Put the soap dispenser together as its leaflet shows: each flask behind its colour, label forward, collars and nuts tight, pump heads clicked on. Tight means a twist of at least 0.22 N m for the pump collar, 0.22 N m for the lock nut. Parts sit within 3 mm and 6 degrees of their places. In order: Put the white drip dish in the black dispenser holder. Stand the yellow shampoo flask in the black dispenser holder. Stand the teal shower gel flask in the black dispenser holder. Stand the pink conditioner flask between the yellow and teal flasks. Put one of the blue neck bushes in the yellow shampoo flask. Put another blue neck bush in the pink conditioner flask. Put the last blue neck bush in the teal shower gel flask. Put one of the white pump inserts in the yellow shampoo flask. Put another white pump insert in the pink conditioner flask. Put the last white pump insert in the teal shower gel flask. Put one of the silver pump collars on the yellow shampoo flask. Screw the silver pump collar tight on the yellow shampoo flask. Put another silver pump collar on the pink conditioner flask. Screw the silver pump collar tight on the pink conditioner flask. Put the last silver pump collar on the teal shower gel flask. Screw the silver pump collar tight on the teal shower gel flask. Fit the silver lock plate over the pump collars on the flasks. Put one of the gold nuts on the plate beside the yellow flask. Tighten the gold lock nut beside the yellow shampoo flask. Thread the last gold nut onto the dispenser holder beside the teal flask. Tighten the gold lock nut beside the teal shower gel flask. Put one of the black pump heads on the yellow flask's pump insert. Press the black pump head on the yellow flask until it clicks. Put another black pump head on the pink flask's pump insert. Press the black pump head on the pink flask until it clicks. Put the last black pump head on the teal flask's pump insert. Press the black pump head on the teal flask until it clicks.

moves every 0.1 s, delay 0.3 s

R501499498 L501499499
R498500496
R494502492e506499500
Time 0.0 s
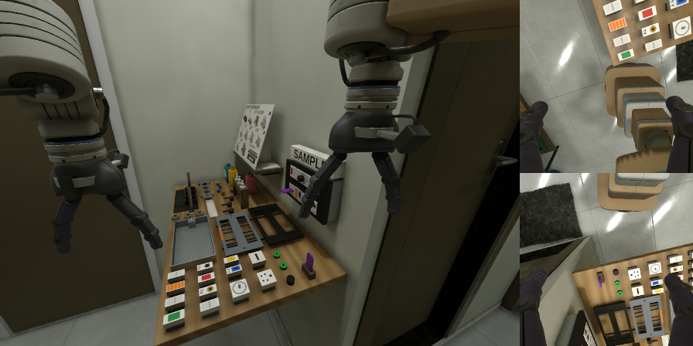C520 R534541315500600500400500493126t500426646i500574647e553486262 L435557314500600500600500507126t500575646i500426647e416490260 E496520

R499512490e525497505 L500499498
R511524490e546499511
R523534492e558504513
R530539493e557510514
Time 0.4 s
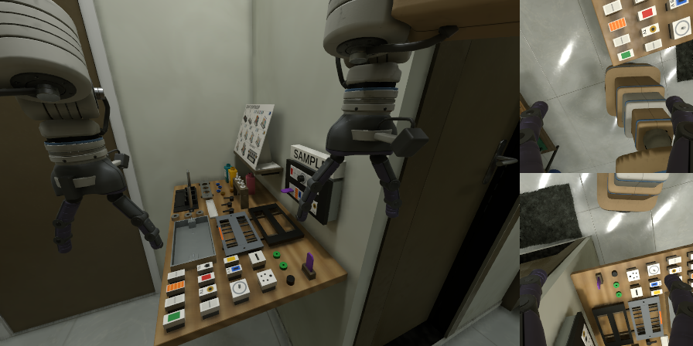C520 R533542314500600500400500493126t500426646i500574647e554486261 L435558314500600500600500507126t500575646i500426647e416490260 E496520

R532542493
R531544494500499500500
R529544494500499500500
R529543494
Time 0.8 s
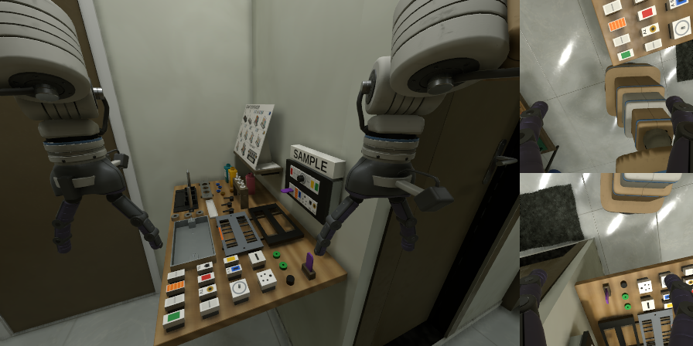C520 R544561310500600500400500493126t500426646i500574647e583489268 L435557314500600500600500507126t500575646i500426647e415490260 E496520

R529545494
R527546494
R525547494
R523547494
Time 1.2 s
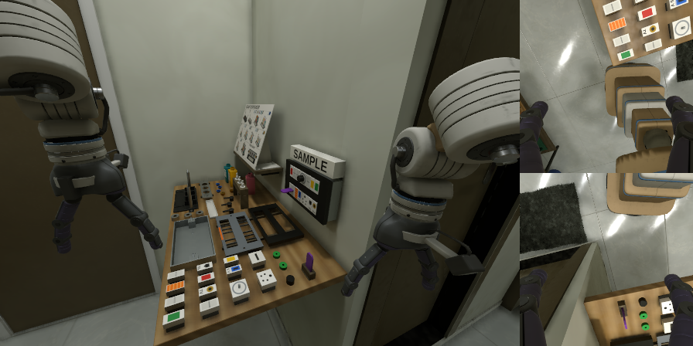C520 R556578309500600500400500492126t500426646i500574647e595497272 L435557314500600500600500507126t500575646i500426647e415490260 E496520

R522547493501499500500e522534512
R520549493e521537512
R518549493e517540512
R515548492e515539510
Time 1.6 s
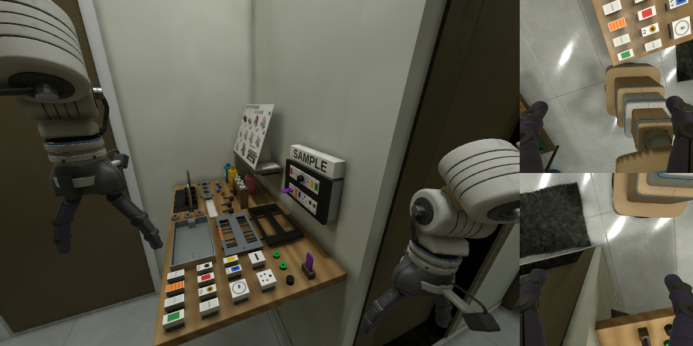C520 R566600307500600500400500492126t500426646i500574647e607508276 L435557314500600500600500507126t500575646i500426647e415490260 E496520

R512543492e510536508
R509534494e508531505
R505519496e504522503
R501506498
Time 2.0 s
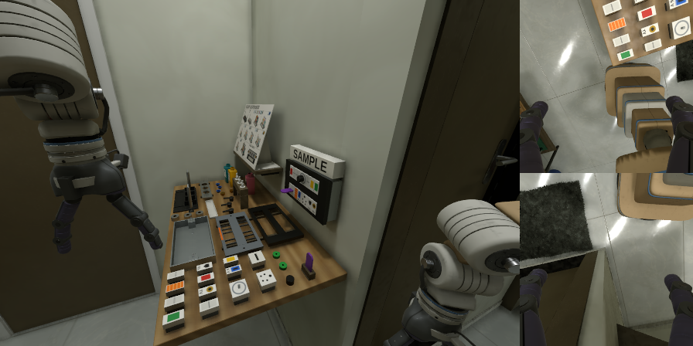C520 R574622304500600500400500492126t500426646i500574647e615525281 L435557314500600500600500507126t500575646i500426647e415490260 E496520

hold
hold
hold
hold
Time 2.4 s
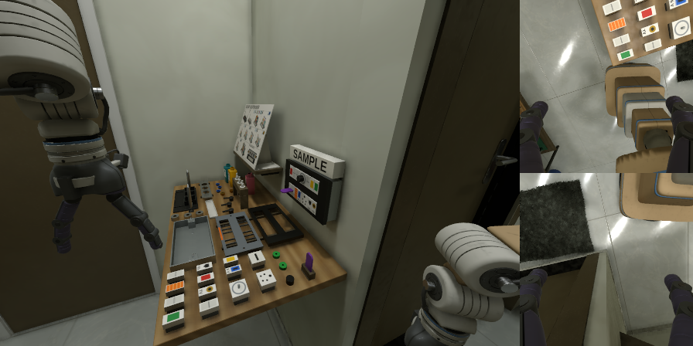C520 R576630303500600500400500492126t500426646i500574647e618535282 L435557314500600500600500507126t500575646i500426647e415490260 E496520

hold
R499497498
hold
hold
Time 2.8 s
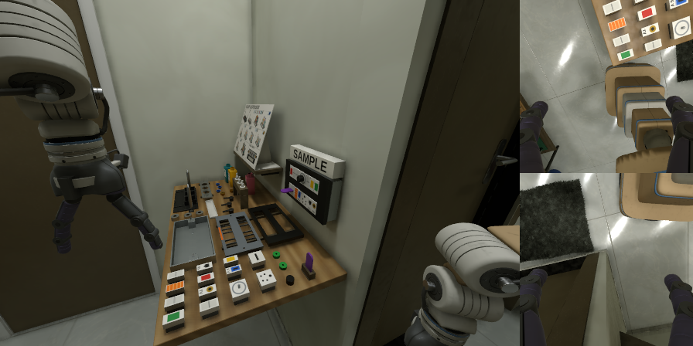C520 R576630303500600500400500492126t500426646i500574647e618534282 L435557314500600500600500507126t500575646i500426647e415490260 E496520

hold
R499497499 L499498499
R499494499e500501501 L499494498e502497501
R499490499e502501501 L499490498e502492501
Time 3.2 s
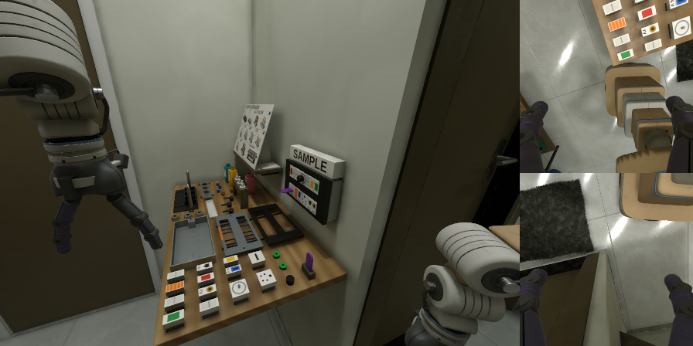C520 R576629303500600500400500492126t500426646i500574647e618534282 L435557314500600500600500507126t500575646i500426647e415490260 E496520

R499486499e501497501 L500486498e502487501
R499482499e501492501 L500483498e502484502
R500479499e501488500 L499480498e502481502
R500476498e501486500 L499476499e504479501
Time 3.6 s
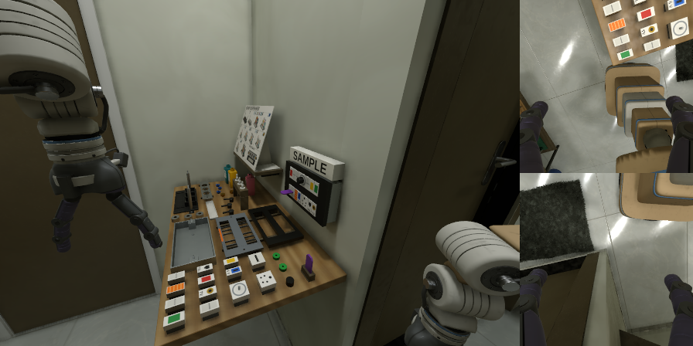C520 R576629303500600500400500492126t500426646i500574647e619537282 L435557314500600500600500507126t500575646i500426647e415491260 E496520

R499472499e500484500 L499472499e507477500
R499471499e500482500 L499472498e507477500
R499475498e499483500 L499475498e505479500
R499477499e499483501 L499478499e504480501
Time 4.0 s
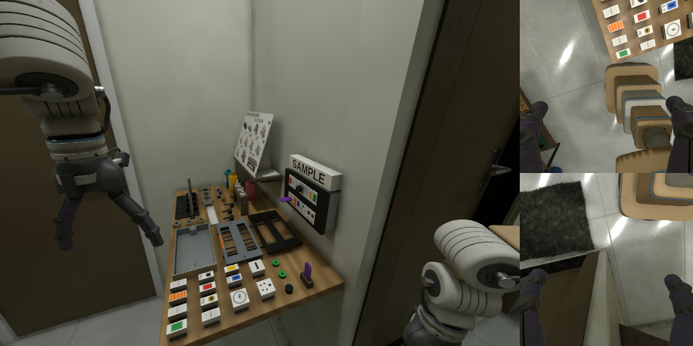C520 R576629304500600500400500492126t500426646i500574647e620541282 L435556315500600500600500507126t500575646i500426647e416491260 E496520

R499478499e499483501 L499479499e503480501
R499478499e499484501 L499480499e501480502
R499477499e499483501 L499478498e502480502
R499477499e499483501 L499477498e502480501
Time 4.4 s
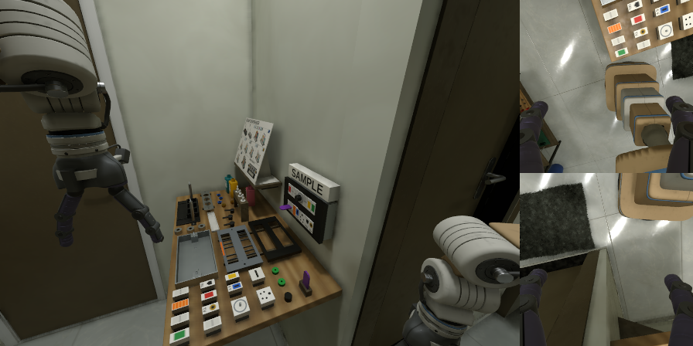C520 R576628304500600500400500492126t500426646i500574647e620543282 L435555315500600500600500507126t500575646i500426647e418491260 E496520

R500477498e499483501 L499477498e503479501
R499478498e499483501 L499479499e502480502
R499478499e499482501 L499479499e502480502
R499477499e499482501 L498477498e502480501
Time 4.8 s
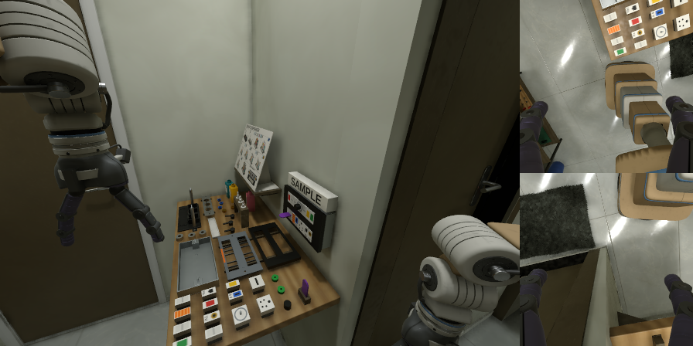C520 R575628305500600500400500492126t500426646i500574647e620545282 L435556316500600500600500507126t500575646i500426647e418491261 E496520

R499477499e499483501 L499478498e502480501
R499478498e499483501 L499479498e502481502
R499479499e499483501 L499480498e502481502
R499478499e499482501 L499479499e502481502
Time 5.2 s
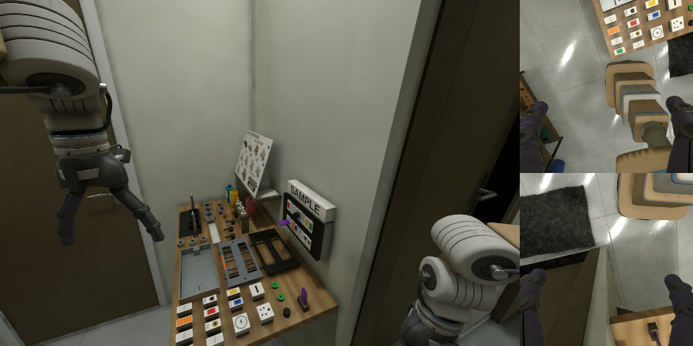C520 R576628305500600500400500492126t500426646i500574647e620546283 L435556316500600500600500507126t500575646i500426647e418491261 E496520

R499478499e498481501 L499479499e503481502
R499478498e499480501 L499479498e503481502
R499479498e498480501 L499479498e502481501
R499480499e498481502 L499480498e501481502
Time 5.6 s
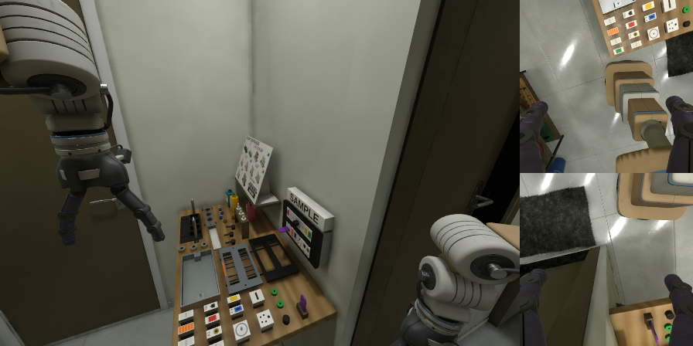C520 R575628306500600500400500492126t500426646i500574647e620546283 L435556317500600500600500507126t500575646i500426647e419489261 E496520

R499477499e498479502 L499478498e502480502
R499478499e499480501 L499479498e502480502
R499477499e499480501 L499478498e502480501
R499478498e499480501 L498478498e502480501
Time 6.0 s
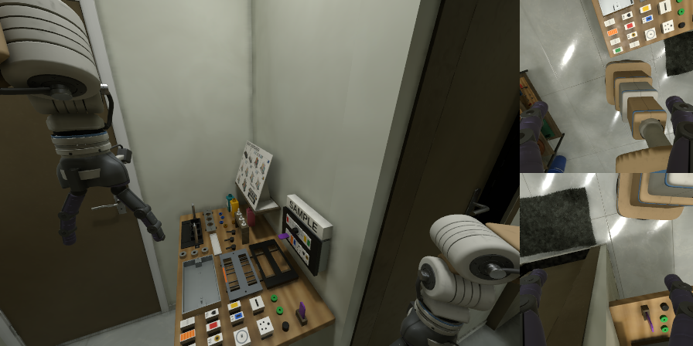C520 R575628306500600500400500492126t500426646i500574647e620547283 L435556317500600500600500507126t500575646i500426647e419490261 E496520

R499479498e498479502 L498479498e501480502
R499482499e498481502 L499483498e498481503
R499486499e498485502 L499488498e498485504
R499491499 L499492499e500491503
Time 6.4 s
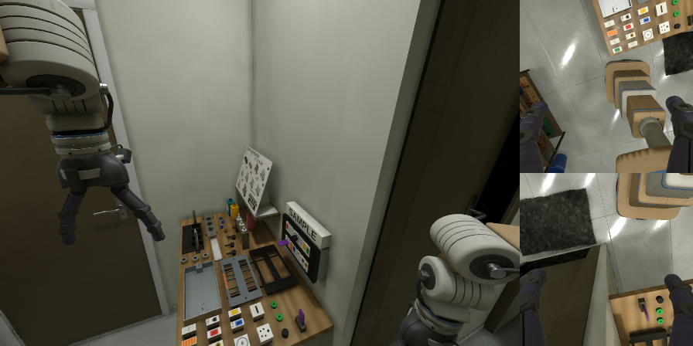C520 R575628306500600500400500492126t500426646i500574647e620548283 L435556317500600500600500507126t500575646i500426647e419490260 E496520

R499495498
hold
hold
hold
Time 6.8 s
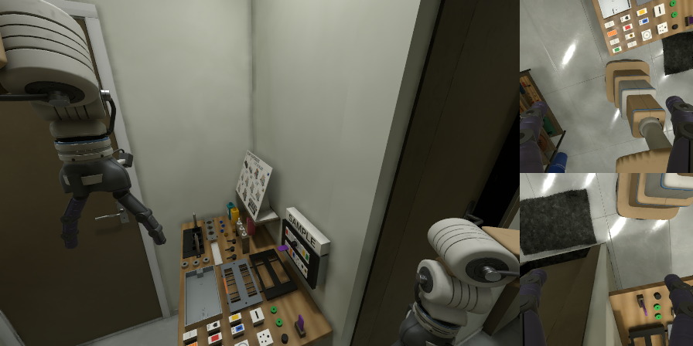C520 R575630306500600500400500491126t500426646i500574647e620547283 L435558317500600500600500507126t500575646i500426647e417490261 E496520

hold
B501501500
R499498499 B504505501
B508512502
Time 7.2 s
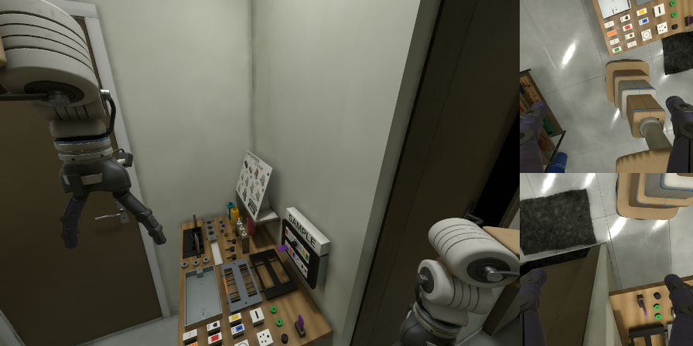C520 R575630306500600500400500492126t500426646i500574647e620547283 L435558317500600500600500507126t500575646i500426647e417490261 E496520

B512518503
B516524504
B520530506
B524536507
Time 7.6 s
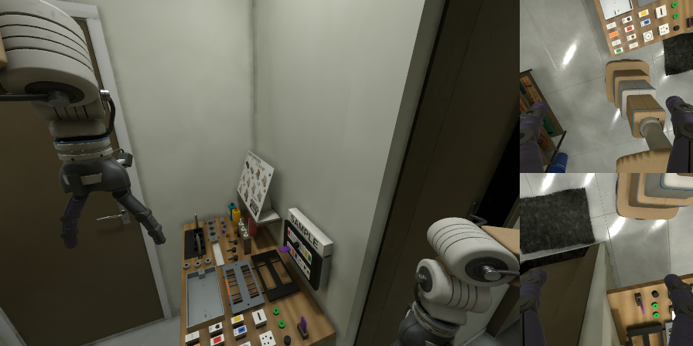C520 R574630306500600500400500492126t500426646i500574647e618547284 L434558317500600500600500507126t500575646i500426647e416490262 E496520

B527540507
B531546508
B534550509
B536553509
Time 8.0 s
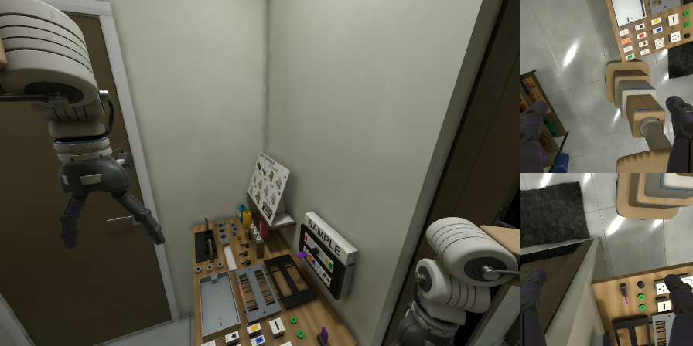C520 R575630306500600500400500491126t500426646i500574647e622547282 L434558317500600500600500507126t500575646i500426647e419490260 E496520

B537556510
B539559511
B539559511
B539558510
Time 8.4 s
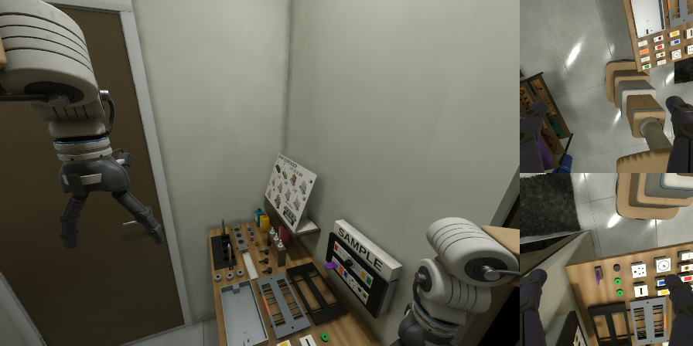C520 R575630306500600500400500492126t500426646i500574647e623547281 L434558317500600500600500507126t500575646i500426647e420490259 E496520

B539558510
B539558510
B538556510
L498499498 B535553510
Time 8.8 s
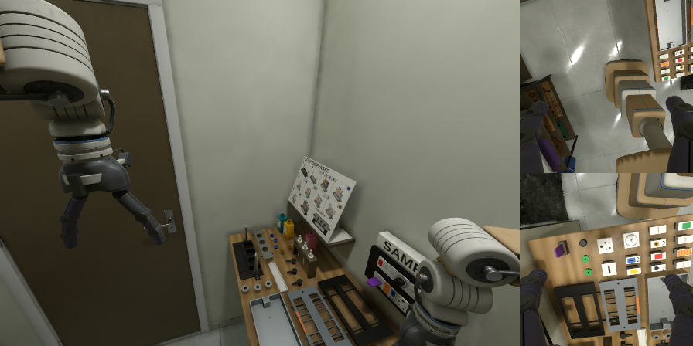C520 R576630306500600500400500492126t500426646i500574647e620547283 L435558317500600500600500507126t500575646i500426647e418489260 E496520

B534551509
B531546508
B529542508
B526538507
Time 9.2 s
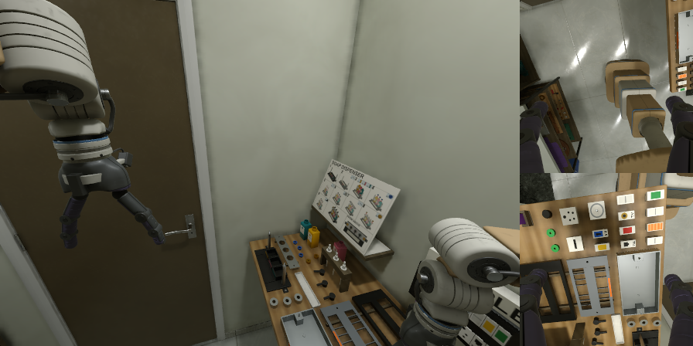C520 R576630305500600500400500492126t500426646i500574647e624547280 L435558316500600500600500507126t500575646i500426647e421489259 E496520

B521532506
B518527505
B514520503
B509514502
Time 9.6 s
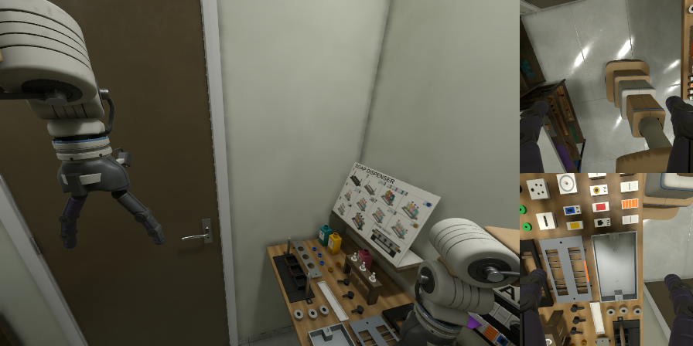C520 R576629305500600500400500492126t500426646i500574647e623547281 L435558316500600500600500507126t500575646i500426647e420489259 E496520

B505507501
hold
B503500501
B507499502
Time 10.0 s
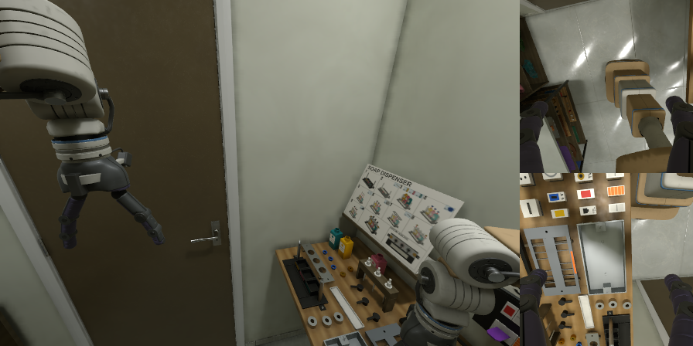C520 R576629305500600500400500492126t500426646i500574647e622547282 L435558316500600500600500507126t500575646i500426647e419489259 E496520

B512499502
B516499503
B520498504
B523498505
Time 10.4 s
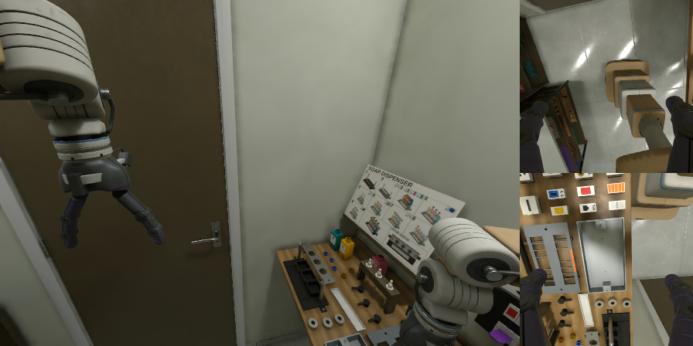C520 R575630306500600501400500491126t500426646i500574647e620547284 L435557317500600500600500507126t500575646i500426647e417490262 E496520

B526498506
B531498506
B534497506
B536497507
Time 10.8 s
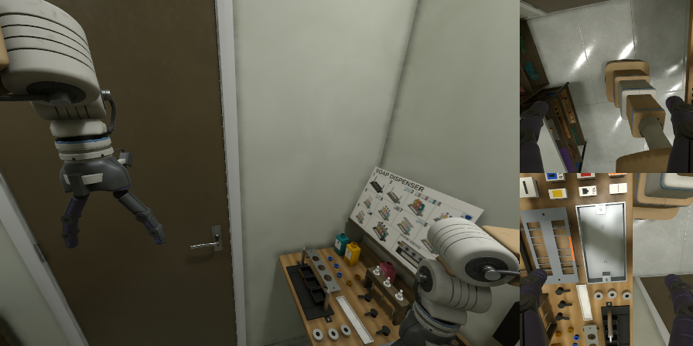C520 R575630306500600500400500492126t500426646i500574647e620547283 L435558317500600500600500507126t500575646i500426647e418490261 E496520

B538498508
B540498509
B541497509
B542497509
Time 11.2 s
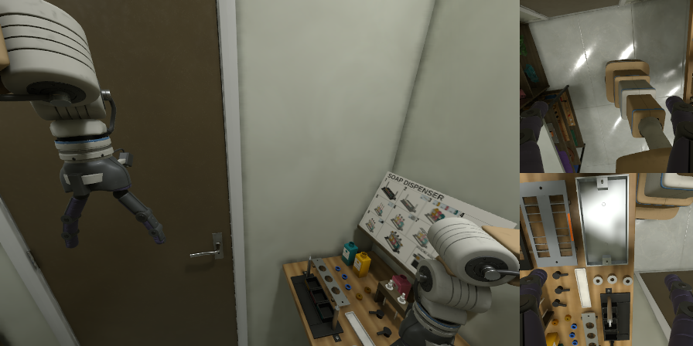C520 R575630306500600500400500492126t500426646i500574647e620547281 L435558317500600500600500507126t500575646i500426647e418490259 E496520

B543497509
B544497509
B546497509
B544497509
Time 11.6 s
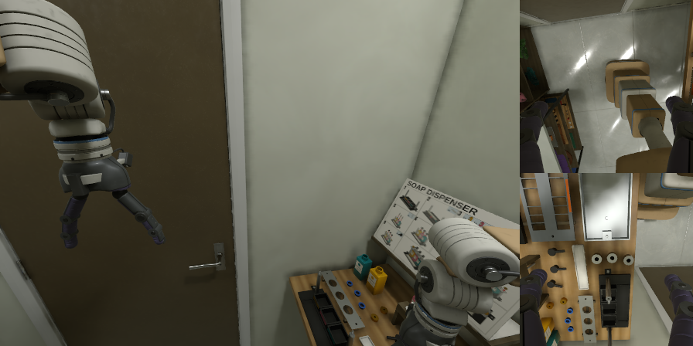C520 R575630306500600500400500492126t500426646i500574647e620547283 L435558317500600500600500507126t500575646i500426647e417489261 E496520

B543497509
B542497508
B542497508
B539497508
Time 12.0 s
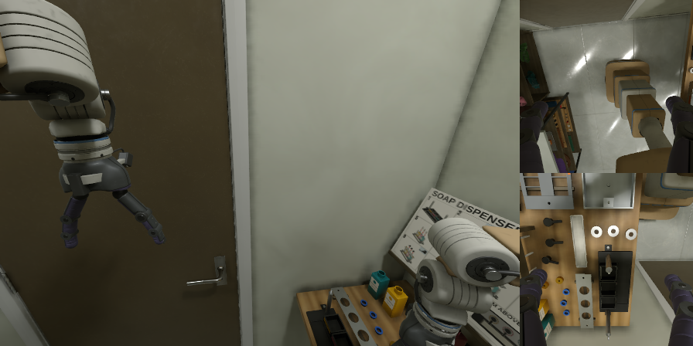C520 R575630305500600500400500492126t500426646i500574647e620547280 L435558317500600500600500507126t500575646i500426647e418489258 E496520

B538497508
B535497507
B532498507
B530498506
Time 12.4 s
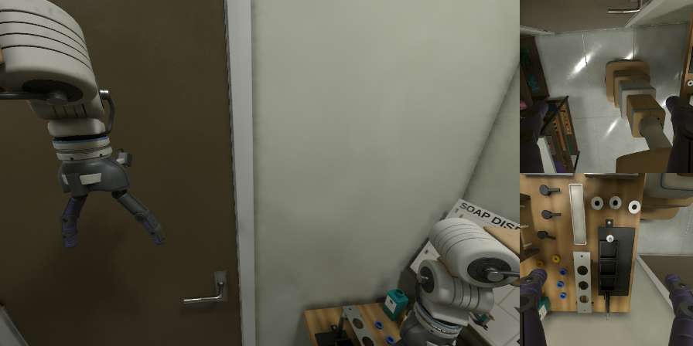C520 R576630306500600500400500492126t500426646i500574647e620547283 L435557317500600500600500507126t500575646i500426647e417489260 E496520

B526498505
B521499505
B518499504
B515499503
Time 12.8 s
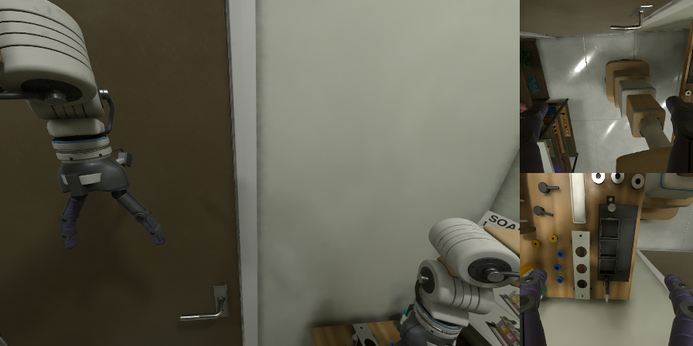C520 R576630305500600500400500492126t500426646i500574647e620547281 L435557316500600500600500507126t500575646i500426647e417489259 E496520

B511499502
B506499501
hold
hold
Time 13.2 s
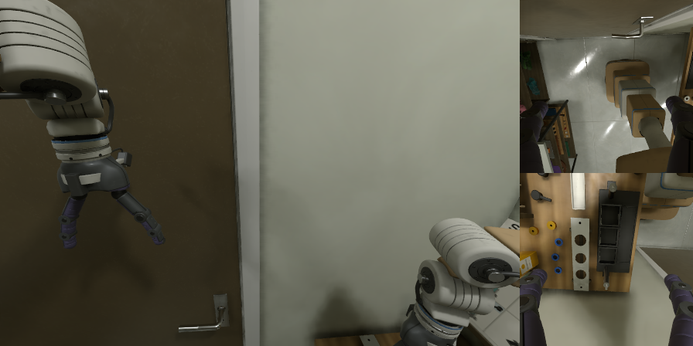C520 R576630305500600500400500492126t500426646i500574647e620547282 L435557316500600500600500507126t500575646i500426647e417489260 E496520

hold
hold
hold
E497503
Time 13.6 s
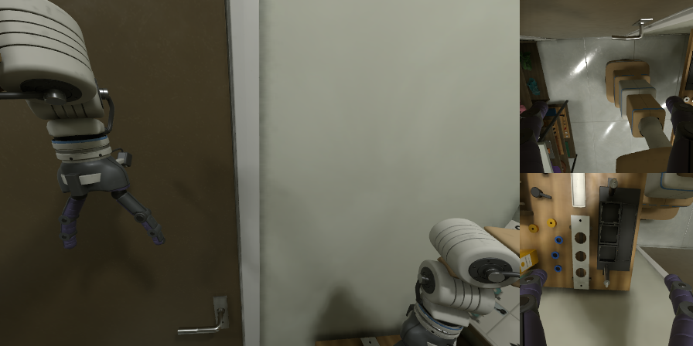C520 R576629305500600500400500492126t500426646i500574647e620547283 L435557316500600500600500507126t500575646i500426647e417489260 E496520

E479520
E448550
E415582
E393603
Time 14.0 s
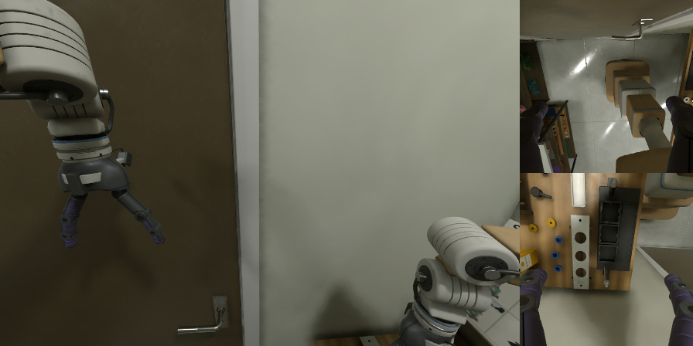C521 R575629306500600500400500491126t500426646i500574647e620547284 L434557316500600500600500507126t500575646i500426647e417489260 E496520

E391605
E407590
E439559
hold
